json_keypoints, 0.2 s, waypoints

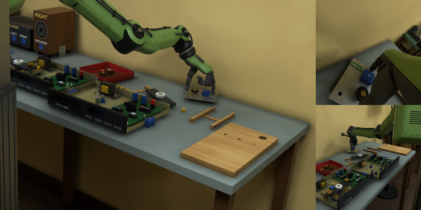R 473 -622 28, -1 -1 -100, -1 -100 1, 59, tips 15 -4 124, 15 97 126, 6 44 74, -10 40 66. Base. Camera -1400 -784 682, 92 16 -37, 20 -98 8
{"arm": {"points": [474.3, -620.6, 147.7, 473.5, -582.2, 27.3, 472.6, -661.1, 28.0], "thumb": [15.0, -3.5, 124.4], "index": [14.7, 97.1, 125.6], "middle": [6.2, 43.6, 74.4], "ring": [-10.0, 40.0, 66.2]}, "base": [0.0, 0.0, 0.000]}

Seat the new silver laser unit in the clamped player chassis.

{"arm": {"points": [473.5, -620.8, 142.8, 473.6, -582.8, 22.4, 472.6, -661.4, 23.2], "thumb": [15.1, -3.5, 124.4], "index": [14.8, 97.0, 125.7], "middle": [6.2, 43.6, 74.5], "ring": [-10.0, 40.0, 66.3]}}
